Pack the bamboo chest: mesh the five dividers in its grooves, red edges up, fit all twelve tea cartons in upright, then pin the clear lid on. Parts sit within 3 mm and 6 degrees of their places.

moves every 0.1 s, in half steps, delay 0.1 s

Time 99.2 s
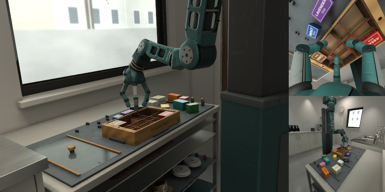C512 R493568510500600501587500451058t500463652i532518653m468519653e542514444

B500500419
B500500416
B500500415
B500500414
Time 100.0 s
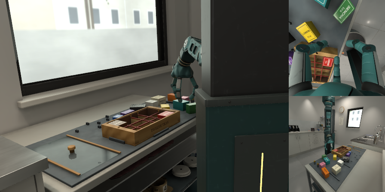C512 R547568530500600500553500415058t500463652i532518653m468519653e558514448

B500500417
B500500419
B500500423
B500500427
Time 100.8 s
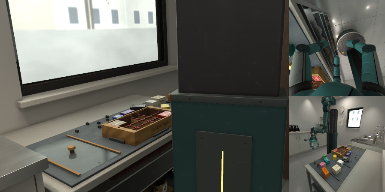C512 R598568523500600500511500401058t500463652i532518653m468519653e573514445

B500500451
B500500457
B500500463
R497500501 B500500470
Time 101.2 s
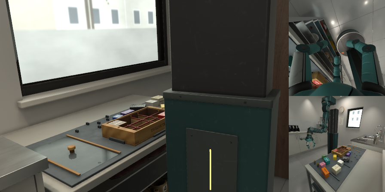C512 R613568517500600500497500400058t500463652i532518653m468519653e578514443

B500500477
B500500484
B500500490
B502500497
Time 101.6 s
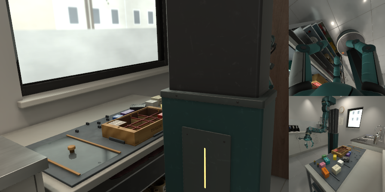C512 R619568513500600500491500400058t500463652i532518653m468519653e580514441

B511500500
R499500502 B526500501
B540500500
B551500500
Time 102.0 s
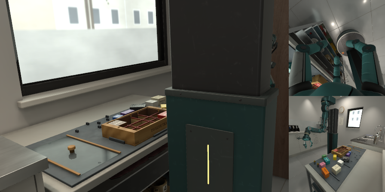C512 R623567518501600501490501400058t500463652i532518653m468519653e583514445

B557500500
B559500501
B557500501
B549500500
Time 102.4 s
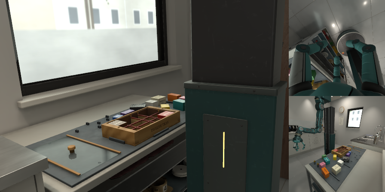C512 R640568538500600500490500400058t500463652i532518653m468519653e598514463

B537500500
B523500500
B510500501
B501500506
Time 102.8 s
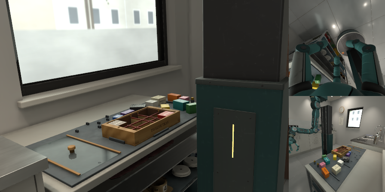C512 R649569549500600500490500400058t500463652i532518653m468519653e609514476

B499500514
B499500524
B500500533
R502502505 B500500541
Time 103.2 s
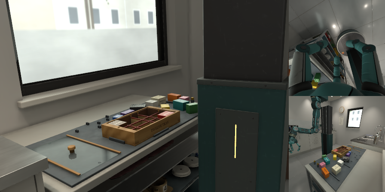C512 R643568550500600501495501400058t500463652i532518653m468519653e608514477

B500500549
R497500501500498500500 B500500556
R496498498 B500500563
B500500568
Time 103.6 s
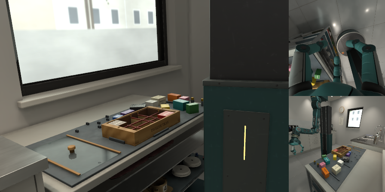C512 R627568558500600500511500401058t500463652i532518653m468519653e604514479

B500500574
B500500578
B500500581
R498500499 B500500582
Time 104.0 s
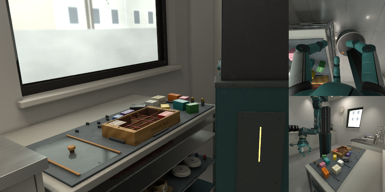C512 R602568564500600500533500406058t500463652i532518653m468519653e597514482

B500500583
B500500584
B500500584
B500500581
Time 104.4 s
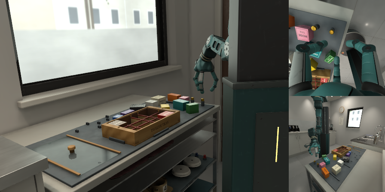C512 R573568564500600501555500417058t500463652i532518653m468519653e588514483

B500500578
B500500574
B500500569
B500500563
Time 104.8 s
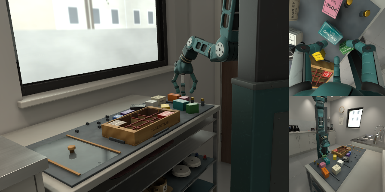C512 R547568557500600500572500431058t500463652i532518653m468519653e580514482

R502500501 B500500557
B500500550
B500500542
B500500534
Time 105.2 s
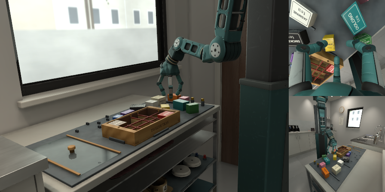C512 R530568549500600500583500444058t500463652i532518653m468519653e575514480

B500500525
R502500501 B500500516
hold
R502500501
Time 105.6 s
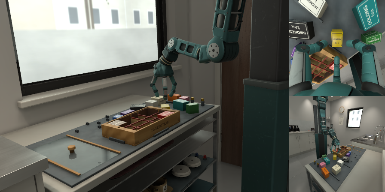C512 R524568546500600501586500449058t500463652i532518653m468519653e572514479

hold
hold
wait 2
R500502500
R500506500
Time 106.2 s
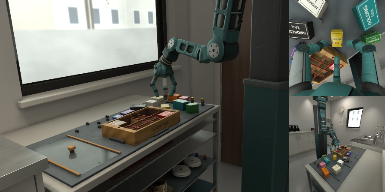C512 R524568546500600500586500449058t500463652i532518653m468519653e572514479

R501516503
R501524503
R501520503
R501514503
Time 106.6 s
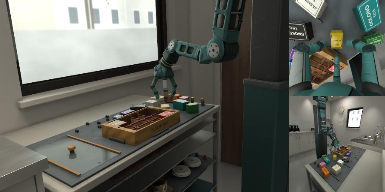C512 R524571546500600500586500449058t500463652i532518653m468519653e572514479

hold
hold
hold
hold
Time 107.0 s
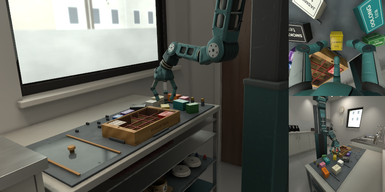C512 R524573546500600500586500449058t500463652i532518653m468519653e572514480

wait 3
R499506497
R499514497498500499500
R498528499
R497536501
R498532499
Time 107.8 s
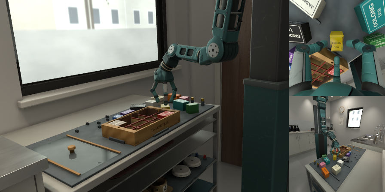C512 R524576546500600500586500449058t500463652i532518653m468519653e572514480

R500520500t500502501i497499500m503498500
R500510500t500504501i496497500m505497500
R500506500t500505500
Rt500506500i496497500m505497500
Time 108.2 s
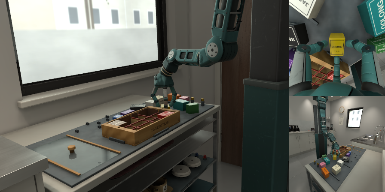C512 R524581546500600500586500449053t500465653i530517653m470517653e572514481

Rt500502499i498499499m502499499
Rt500505499i493496498m507496498
Rt500509497i489493496m511493496
Rt500512496i486492495m514492495
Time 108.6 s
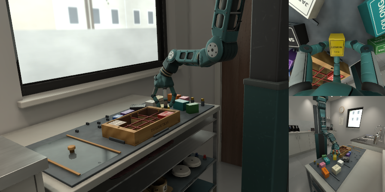C512 R524581546500600500586500449046t500469652i527516652m474515652e572514481

Rm512493495
hold
R500494500m510494496
R500484500
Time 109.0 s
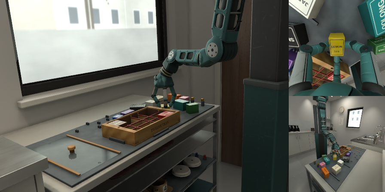C512 R524582546500600500586500449041t500470652i526515652m476514652e572514481

R499464497
R496444494500496500500
R480428480500484500500
R463426461500468500500
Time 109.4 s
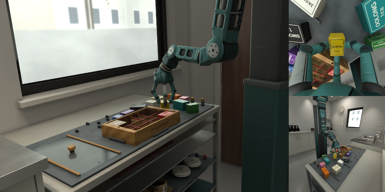C512 R524574545500600500587500450041t500470652i526515652m477514652e572514480

R442440439500450500500
R426460420498438499500i488492495m509494496
R415480411498430499500i488492495m509494496
R415496411497428501500i488491495m509494496
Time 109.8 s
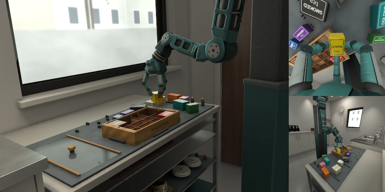C512 R513562533500600501598500481041t500470652i526515652m476514652e570514479

R425516419497436501500i488491495m509494496
R440528435499450502500i489491495m509494496
R462530458499468502500i489491495m509494496
R480522480497484501500i489491495m509494496
